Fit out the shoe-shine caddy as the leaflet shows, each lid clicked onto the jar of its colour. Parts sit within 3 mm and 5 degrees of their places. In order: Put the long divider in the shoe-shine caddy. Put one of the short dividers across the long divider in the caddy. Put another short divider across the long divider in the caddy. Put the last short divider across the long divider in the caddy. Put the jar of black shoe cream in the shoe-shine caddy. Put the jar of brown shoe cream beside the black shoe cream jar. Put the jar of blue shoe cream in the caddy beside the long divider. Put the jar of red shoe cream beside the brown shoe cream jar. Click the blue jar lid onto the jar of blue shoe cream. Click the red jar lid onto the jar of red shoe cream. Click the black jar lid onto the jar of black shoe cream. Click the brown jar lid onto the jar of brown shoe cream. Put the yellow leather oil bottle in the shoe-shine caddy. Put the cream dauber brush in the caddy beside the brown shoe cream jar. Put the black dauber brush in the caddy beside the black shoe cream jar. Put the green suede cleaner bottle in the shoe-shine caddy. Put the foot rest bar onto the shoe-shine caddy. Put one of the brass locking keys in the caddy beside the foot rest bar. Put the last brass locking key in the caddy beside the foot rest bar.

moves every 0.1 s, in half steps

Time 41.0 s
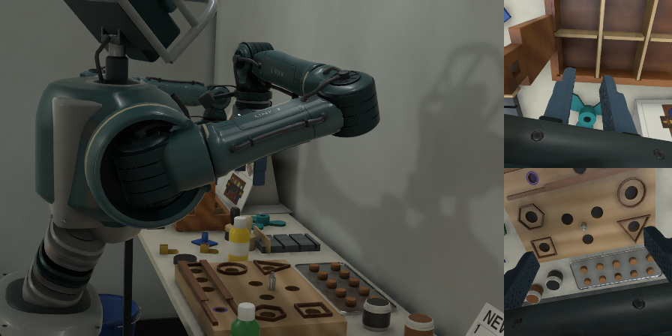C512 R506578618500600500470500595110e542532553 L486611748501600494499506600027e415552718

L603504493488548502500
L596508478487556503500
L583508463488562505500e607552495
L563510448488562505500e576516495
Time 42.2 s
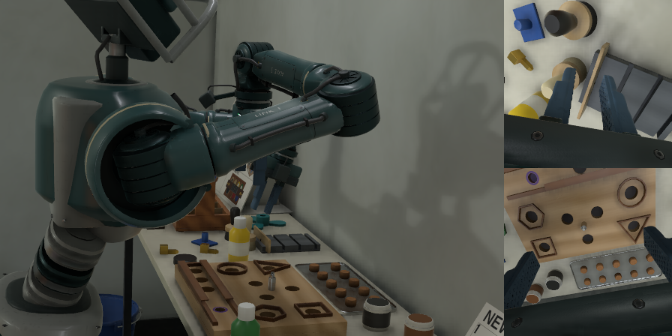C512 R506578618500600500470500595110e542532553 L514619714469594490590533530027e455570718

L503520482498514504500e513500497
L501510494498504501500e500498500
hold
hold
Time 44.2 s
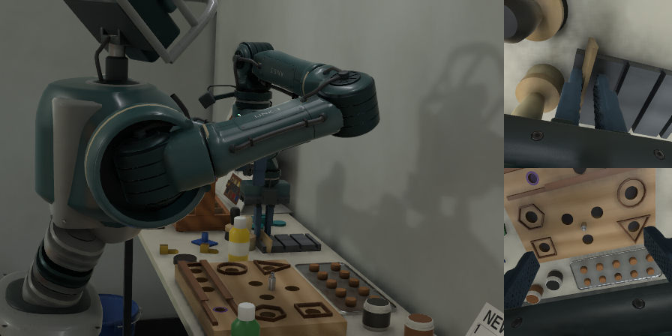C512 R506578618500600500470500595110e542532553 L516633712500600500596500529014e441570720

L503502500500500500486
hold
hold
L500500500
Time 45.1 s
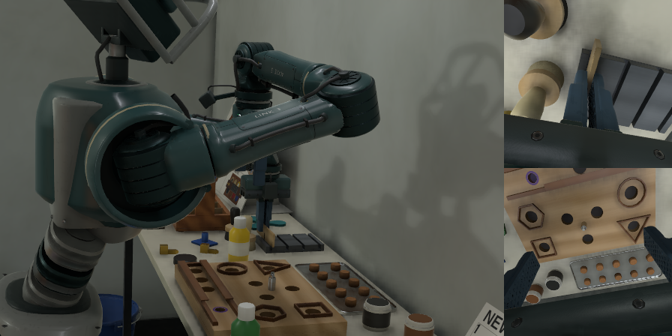C512 R506578618500600500470500595110e542532553 L516628713501600500595499531004e441569720

L478452549500472500500
L470460574498458501500
L463472587500450500500
L455480594500444500500
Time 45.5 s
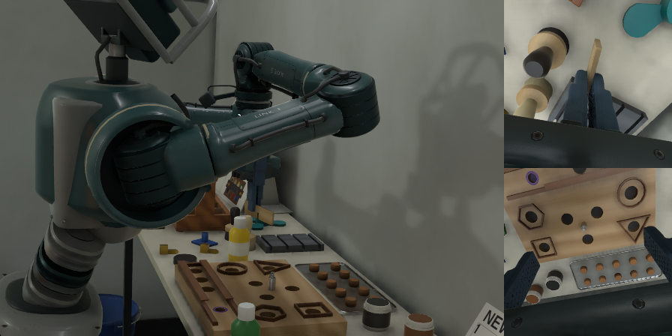C512 R506578618500600500470500595110e542532553 L509621729501600500581499559004e435565721

L449484596501442502500
L444488593501442502500
L439490589503444500500
L432492584502444499500
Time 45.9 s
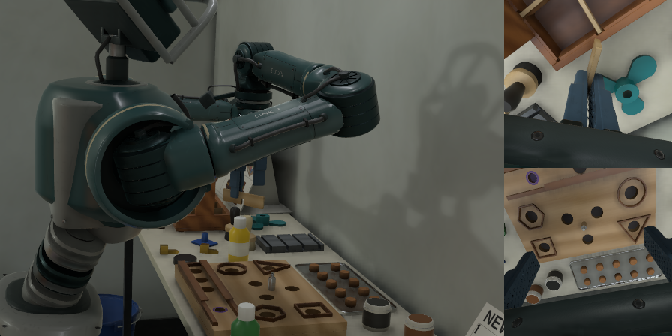C512 R506578618500600500470500595110e542532553 L497618749500600500549500587004e428562720

L427492581502444499500
L422496575500444500500
L417498573501446502500
L416498568501448502500
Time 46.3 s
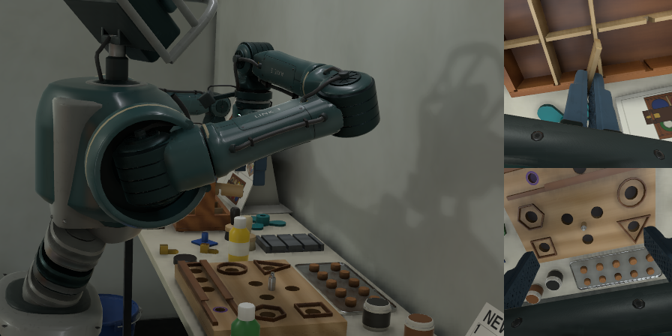C512 R506578618500600500470500595110e542532553 L480617764500600500511500599004e421559719

L416500564501450502500
L420504558502454499500
L430508550502460499500
L454510535500472500500
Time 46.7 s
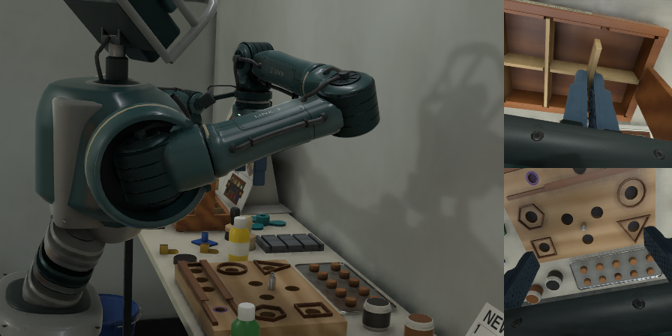C512 R506578618500600500470500595110e542532553 L466618775501600501482500598004e416556718

L478514518501486502500
L494512505501496502500
hold
hold
hold
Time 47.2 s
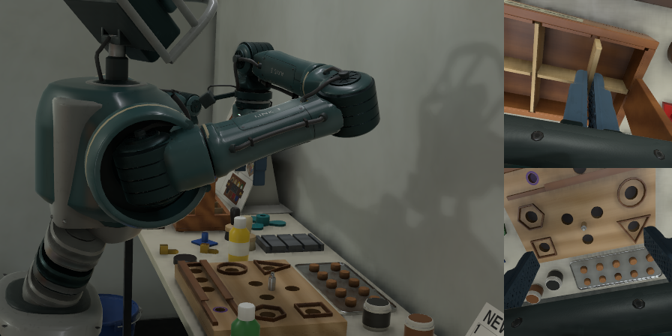C512 R506578618500600500470500595110e542532553 L463620777500600501476499597004e416557718

hold
L500502500
L501506502499500498500
L503510500497500500500
L503510500
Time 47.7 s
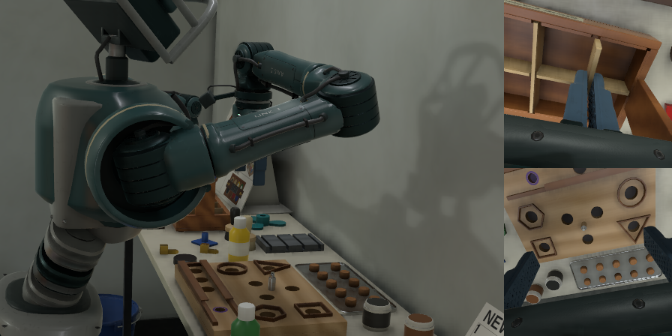C512 R506578618500600500470500595110e542532553 L463621777501600500476500597004e417557718

L502510499
L500510500
L500512500
L500512500
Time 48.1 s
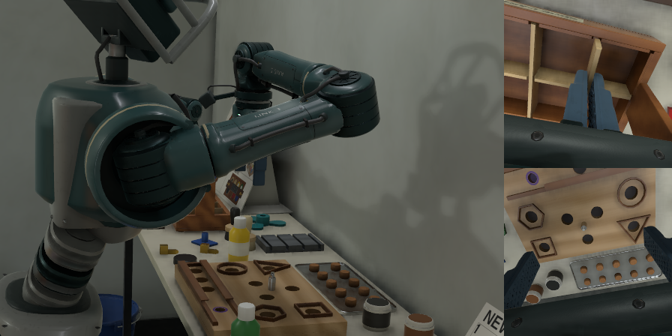C512 R506578618500600500470500595110e542532553 L463624777500600500476501597004e418558719

L500510500
L500510500
L500512500
L500512500
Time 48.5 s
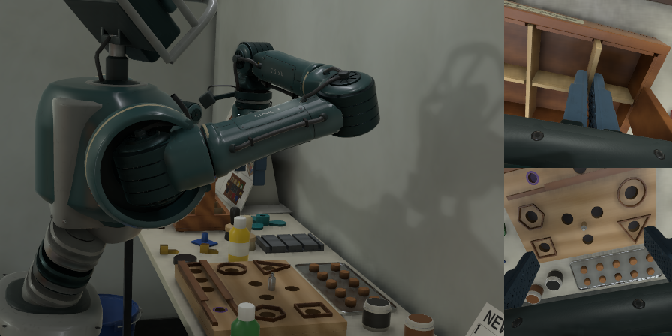C512 R506578618500600500470500595110e542532553 L463626777500600500476501597004e418558719

L500510500
L500510500
L500510500
L500510500
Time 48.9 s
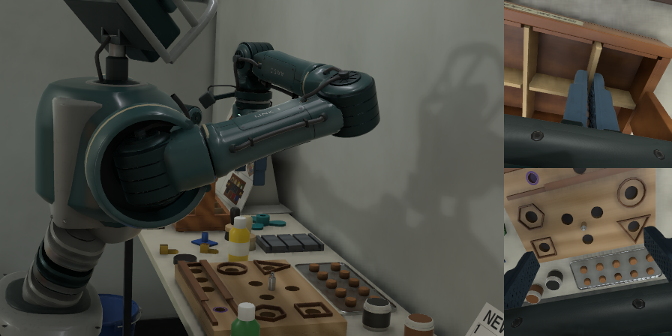C512 R506578618500600500470500595110e542532553 L463629777500600500476501597004e419559719

L500510500
L500512500
L500512500
L500510500
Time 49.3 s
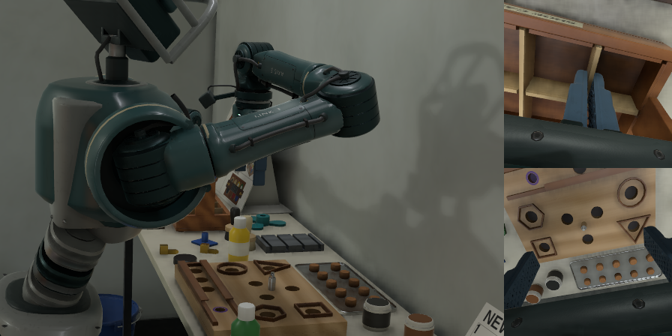C512 R506578618500600500470500595110e542532553 L463631777500600500476501597004e419559719

L500508500
L500508500
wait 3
L500502500500500500500
hold
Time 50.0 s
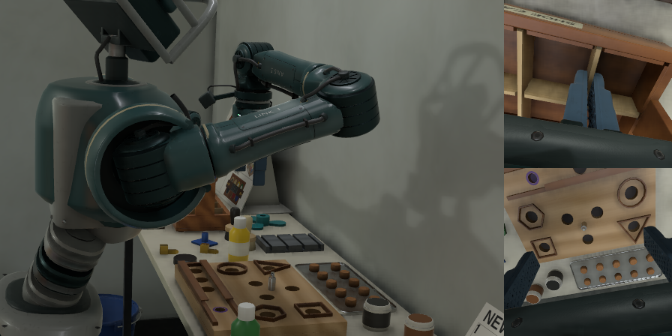C512 R506578618500600500470500595110e542532553 L464632777501600500476501597004e419559719

hold
hold
L500500500
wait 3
L500500500500500500513
hold
hold
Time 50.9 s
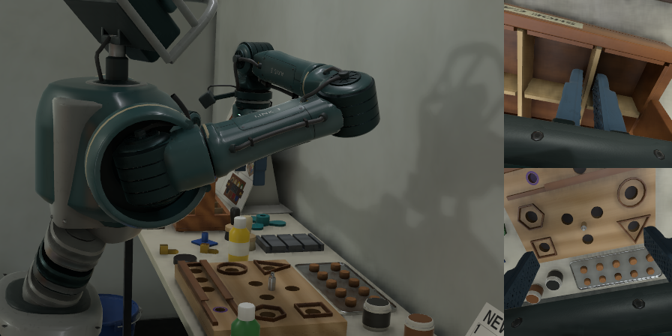C512 R506578618500600500470500595110e542532553 L464632777501600500476501597017e419559719

hold
R502500496 L500496500
R508500478500502500500 L500480500
R517500455500504500500 L506462498500500500540
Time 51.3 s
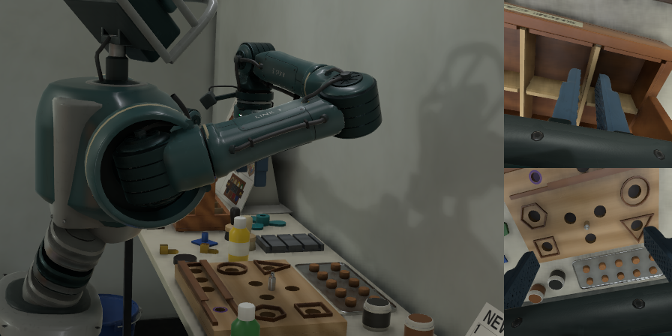C512 R507578615500600500471500596110e543533551 L464629777501600500476501597022e418559719

R530500426500506500500 L524452485500504500540
R541500405500508500500 L545454473500508500540
R545500394500510500500 L566464461500510500537
R545500391500510500500 L583478453500512500500
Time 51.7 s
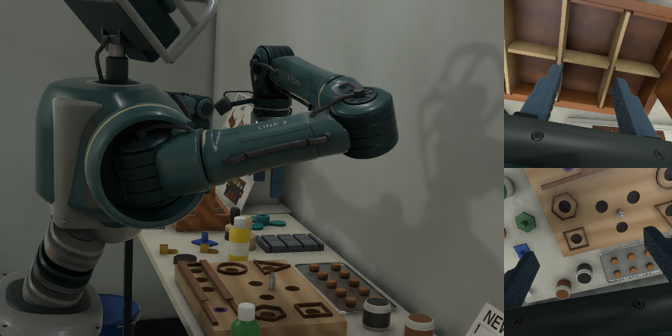C512 R516578595500600500477500597110e546536531 L474620771501600500481500598058e419558719

R543500392498508501500e485518375 L591488446500514500500
R545500394498508501500 L592494442500516500500
R545500394499508498500 L590496436498516501500
R546500392499510498500 L588498431497516500500
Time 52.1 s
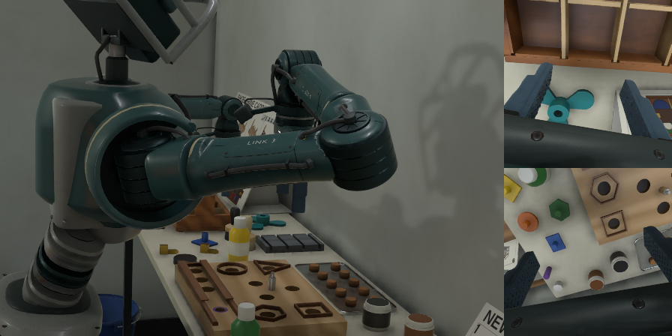C512 R525578573500600500483500599110e541541504 L493619758501600499493501600072e427562720

R546500392498510501500 L584498426499516498500
R546500392498508501500e434524394 L579498423500518500500
R543500392499508498500 L574498416500518500500
R545500391499510498500 L567498411500518500500
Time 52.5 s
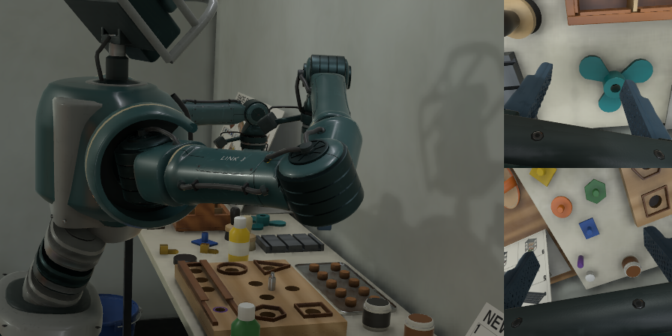C512 R533578553500600500489500599110e528547482 L508618744501600499504501600072e436566720

R546500392500510500500 L562498408500518500500
R544500399500508500500 L556498405500518500500e539510497
R535500420499506498500 L551500401499518498500e540510495
R524500444499504498500 L547500399499518498500e539512494
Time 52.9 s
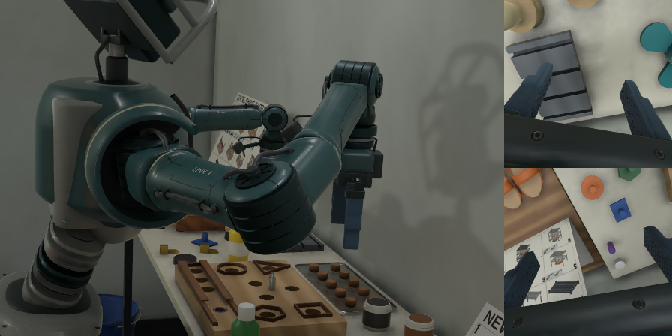C512 R542578531500600501495499600110e513552469 L521618721501600500519500598072e444569720

R512498474 L541500399498518501500e545512492
R504500492 L540500397498518501500
L539500396500516500500
R500500500 L539500396500516500500
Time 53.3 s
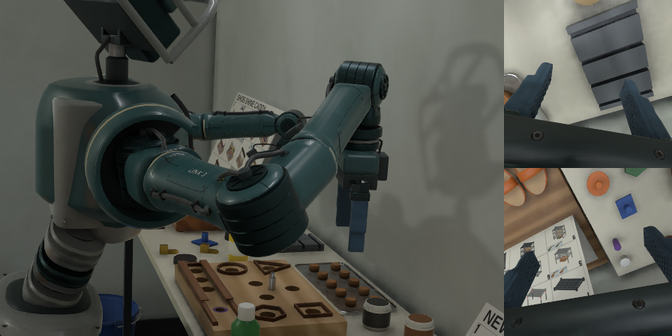C512 R543578529500600500495500600110e511552467 L529618699501600500531500595072e455572717

L539500396500518500500
L539500396500518500500
L539500396499518498500
L539500396497518500500
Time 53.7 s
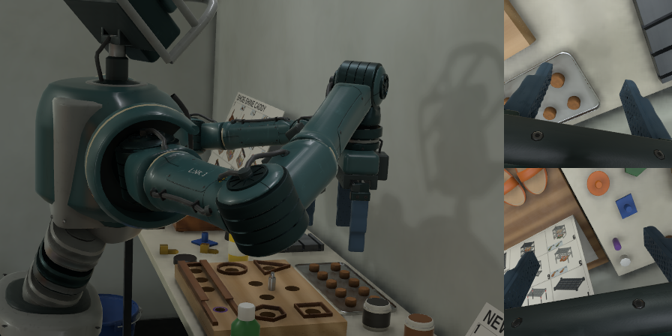C512 R543578529500600500495500600110e511552468 L537618680501600500541500591072e469576711

L540500397500518500500
L540500397500518500500e572506452
L539500396500518500500e572500446
L539500396500518500500
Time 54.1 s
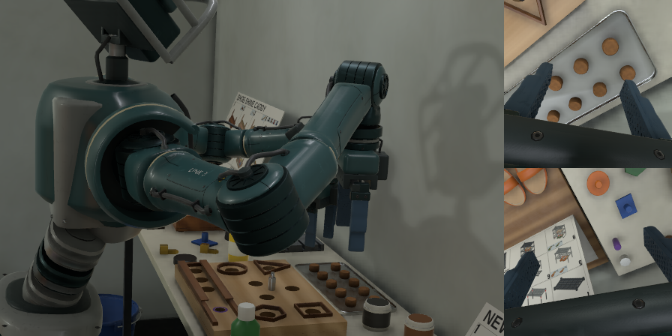C512 R543578529500600500495500600110e511552468 L545618658500600500553500585072e484578701

L539498396500518500500
L539500396500518500500
L539500396499518498500
L539500396499518498500
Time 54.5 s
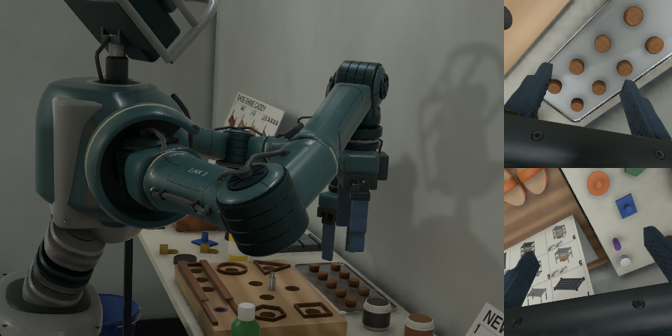C512 R543578529500600500495500600110e511552468 L554618633500600500565500576072e498578686

L539500396499516498500
L538498399500516500500
L537500400500518500500
L537502403500518497500
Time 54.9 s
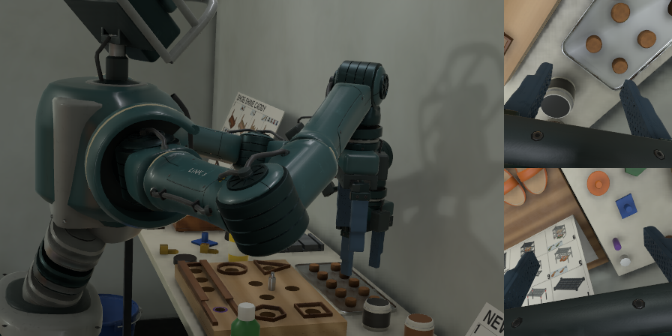C512 R543578529500600500495500600110e511552468 L562618612499600500574501567072e509576667

L535504407500516497500
L531506421499514498500e520480417
L519512448
L511514476499504498500
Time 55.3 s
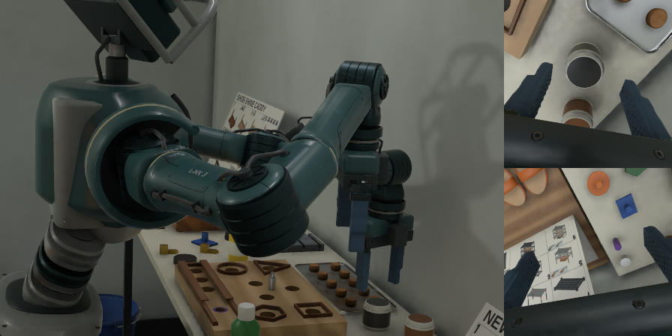C512 R543578529500600500495500600110e511552468 L567619598500600500579500561072e513572650

L504510492
hold
hold
hold
L502512499
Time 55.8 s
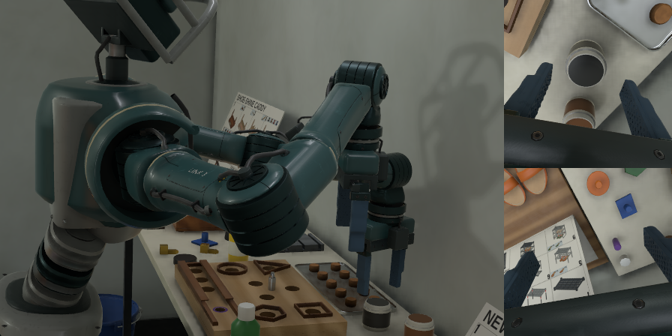C512 R543578529500600500495500600110e511552468 L568620597500600499580500560072e513573648

L500524497
L499530496501500502500
L500532497
L499530498
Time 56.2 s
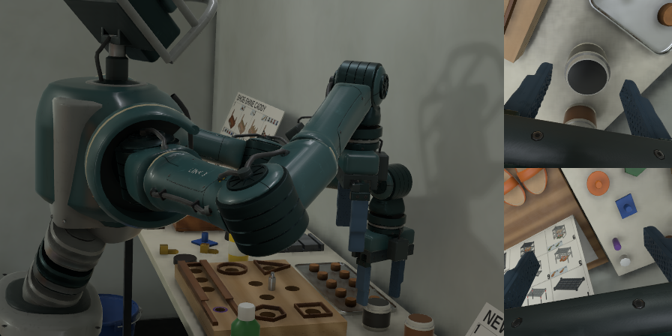C512 R543578529500600500495500600110e511552468 L568625596500600500580500560072e512575647

L500524500
L500514500
hold
hold
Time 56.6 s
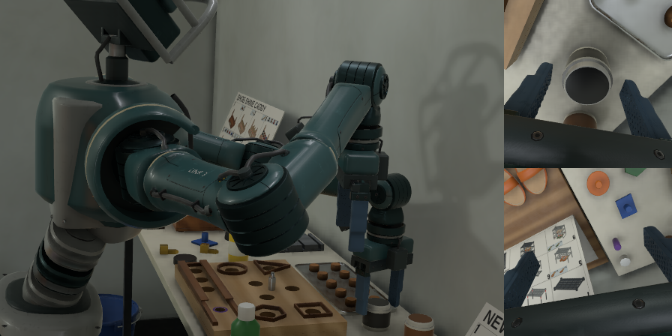C512 R543578529500600500495500600110e511552468 L568629596500600500580500560072e512577647

L500500500500500500460
L500500500500500500460
L500500500500500500460
L500500500500500500460
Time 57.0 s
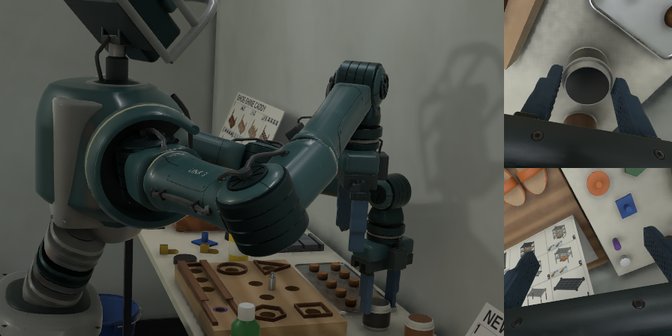C512 R543578529500600500495500600110e511552468 L568629596500600500580500560050e512577647

L500500500500500500460
L500500500500500500490
L500500500500500500490
L500500500500500500490
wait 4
L498478501
L498456507
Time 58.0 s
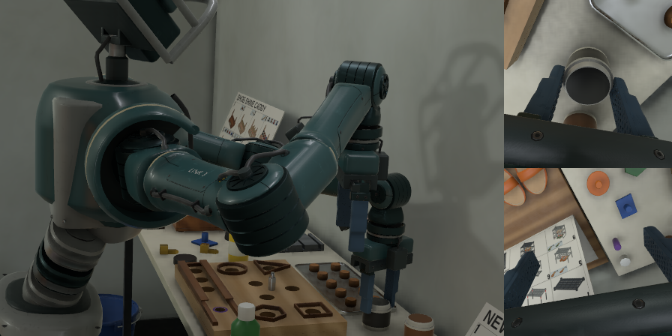C512 R543578529500600500495500600110e511552468 L567628596500600500580500560049e512577647

L495438522
L489434543500502500500
L482442569500504500500e494480575
L476460587500504500500e485488590
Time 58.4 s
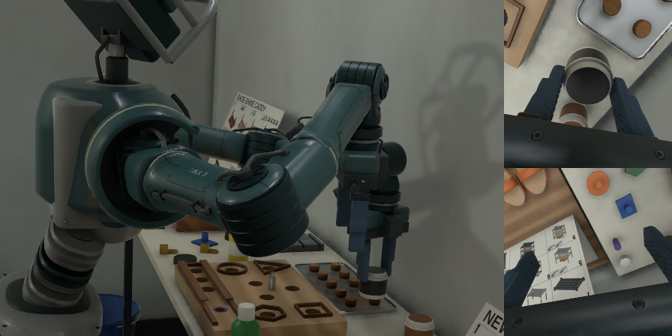C512 R543578529500600500495500600110e511552468 L565615605501600500581500559049e512572657

L472478601501506502500
L469490608500506503500
L469498611500506503500
L469500611501506502500
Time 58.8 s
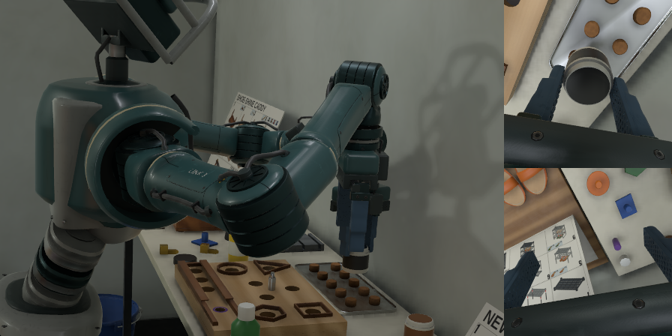C512 R543578529500600500495500600110e511553468 L560612624500600500583500556049e505573677

L469500611501506502500
L469500611500506500500
L468500612500506500500
L468500612501506502500e438494569
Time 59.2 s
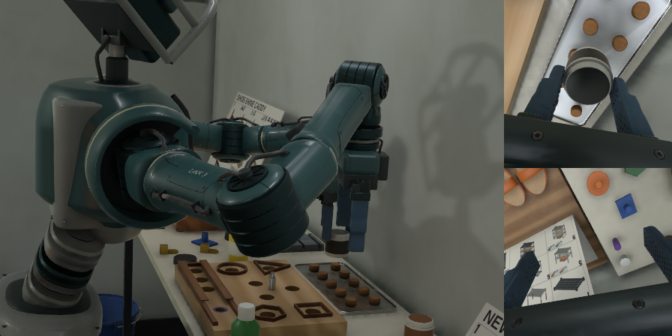C512 R543578529500600500495500600110e511553468 L552612650500600500585500552049e493574694

L469500611500506503500e440486562
L469500611500506500500
L465500609500506500500
L459498608500506500500
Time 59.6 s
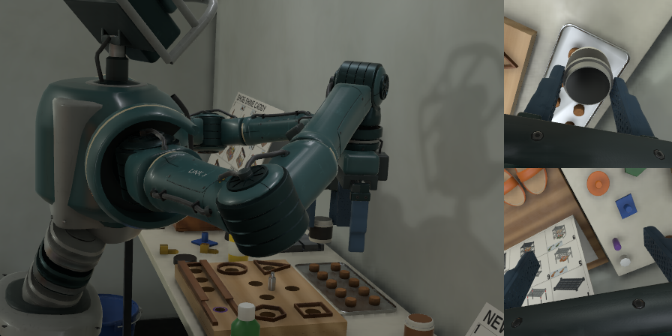C512 R543578529500600500495500600110e511552468 L546612671500600500587500548049e479572707

L455500606501506502500
L451500605501506502500
L446500601500506500500
L442500599500506500500
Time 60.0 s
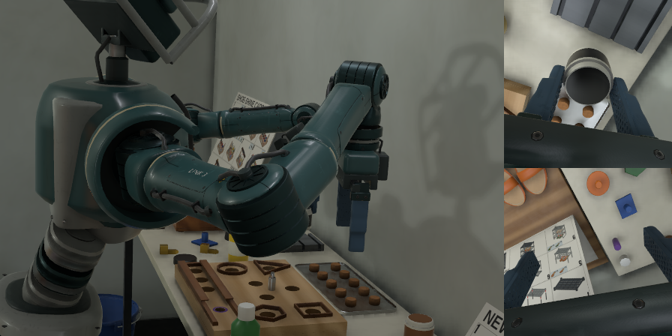C512 R543578529500600500495500600110e511552468 L535612696500600500590500544049e464570715

L439498596500506500500
L437498596501506502500
L431500593501506502500
L429500590500506500500
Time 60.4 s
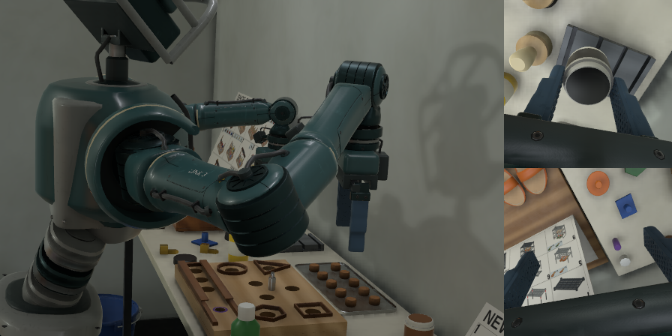C512 R543578529500600500495500600110e511552468 L522612716500600500592500540049e447568720

L425500588500506500500
L420498586
L421498583501504502500
L421498583501506502500
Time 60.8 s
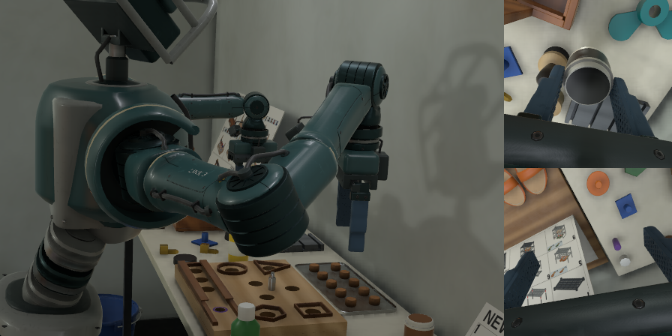C512 R543578529500600500495500600110e511552468 L505612734500600500593500536049e432563721

L421500583500506500500
L419500584500506500500
L421500583500506500500
L421498583501506502500
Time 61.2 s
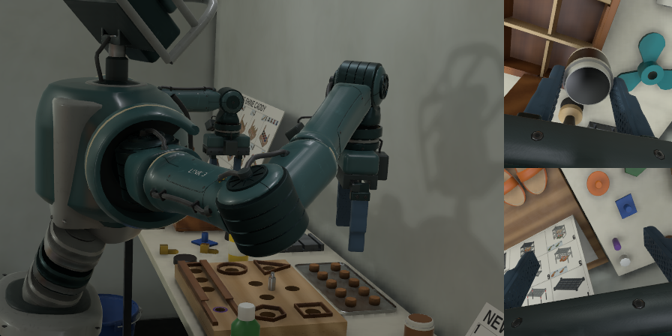C512 R543578529500600500495500600110e511552468 L489612752500600500595500532049e421559719

L421498583501506502500
L421500583
L422500582502506499500
L424502581500506500500
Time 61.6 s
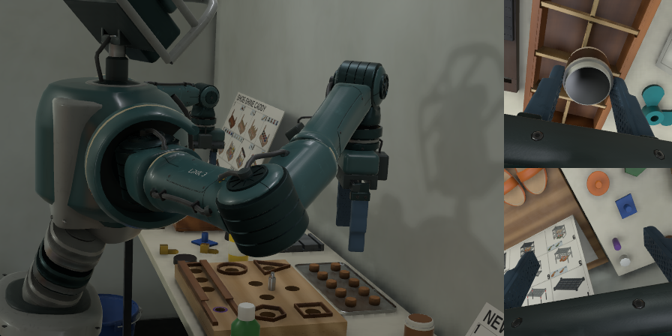C512 R543578529500600500495500600110e511552468 L472613769500600500596500528049e417556718

L427504575501506502500
L436506568
L457510546501504502500
L478514523
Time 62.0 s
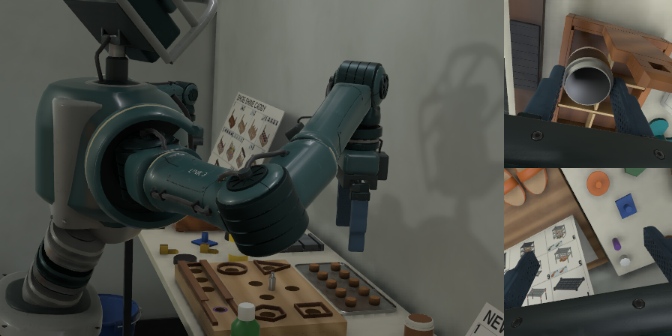C512 R543578529500600500495500600110e511552468 L459614783499600500597500525049e419558719

L492510509
hold
hold
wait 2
L507510499500500497500
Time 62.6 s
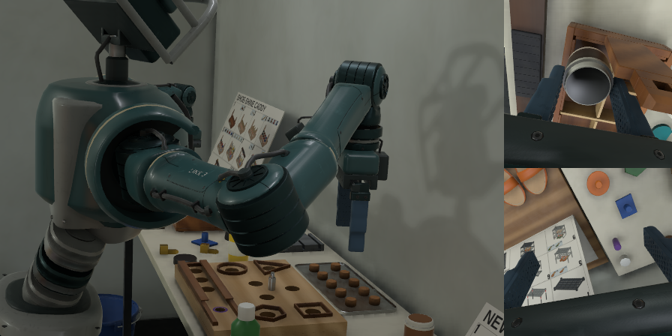C512 R543578529500600500495500600110e511552468 L458615784499600501597501524049e420558719

L512520498499500496500
L509530498
L504534499
L502536499
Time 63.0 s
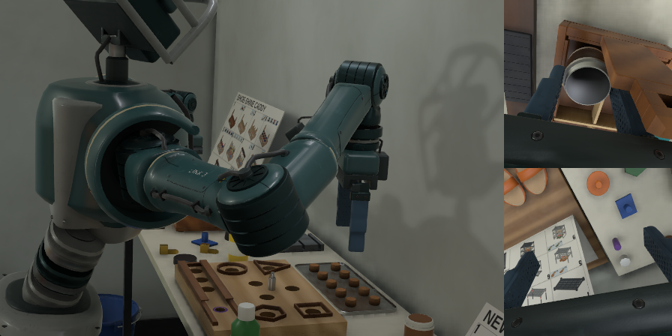C512 R543578529500600500495500600110e511552468 L459620784501600500597499524049e421560719

L500534500
L500526500
L500516500
L500508500
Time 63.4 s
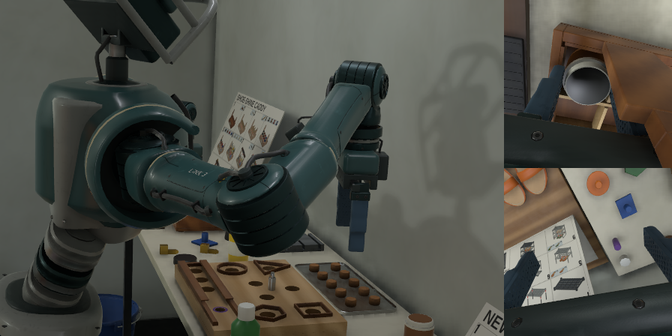C512 R543578529500600500495500600110e511552468 L460627784501600500597499524049e422561719

L500502500
hold
hold
L500500500500500500510
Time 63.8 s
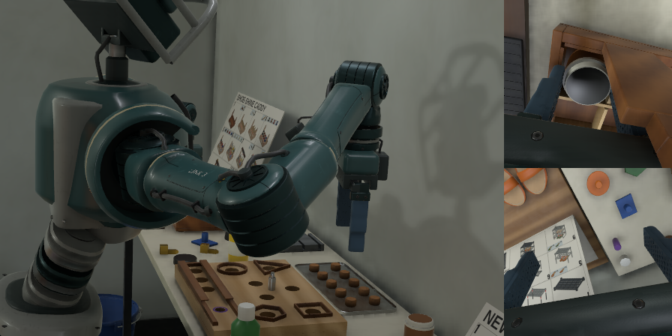C512 R543578529500600500495500600110e511552468 L460627784501600500597499524050e422561719

hold
hold
hold
R506506508500502500462 L500492500
R516514520499504498500 L500474500
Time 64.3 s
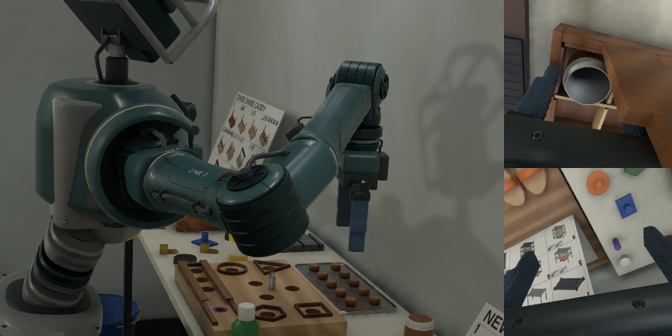C512 R543578529500600500496500600110e511552468 L460627784501600500597499524059e422561719

R533528540499506496500 L504454492
R548542559501508494500 L508438478
R558552571501508494500 L515428462
R562556576501510492500 L521428447
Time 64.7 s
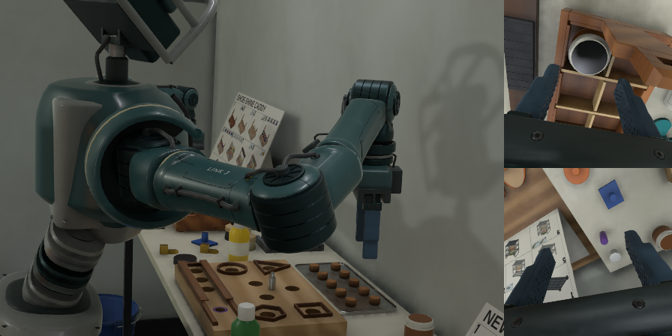C512 R551585539503600500500500600074e522553475 L461617781501600501597499524059e417557718

R563556577500510490500 L525430436499500498500
R563554577500510490500 L528434427
R562554576501510492500e552512563 L531440421
R562554576501510492500e549512566 L532446417
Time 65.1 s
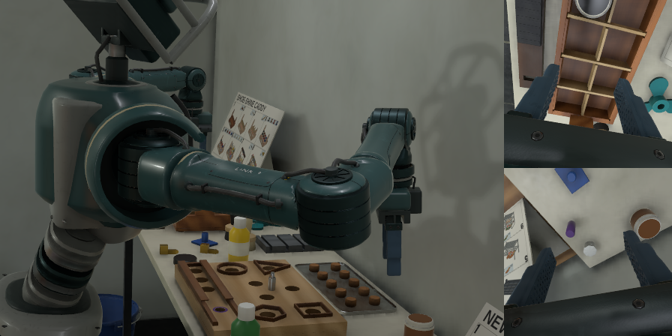C512 R566598557509600499508501600072e534556488 L467601765501600501597499524059e409551716

R562556573501510492500e544514570 L533454411
R560556573501510492500 L538464407
R556556568499508493500 L538476404
R551560562499508493500 L538488401
